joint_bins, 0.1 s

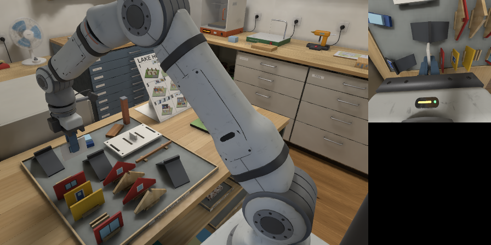R joints -18 36 89 1 55 103, 621 186 124, 0 1 -100, -100 -8 0, 5. Torso joints 552. Base. Camera -56 345 585, 63 -57 -52, -67 -74 1

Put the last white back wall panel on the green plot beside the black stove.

137 125 132 128 127 119 1 128 128 128 128
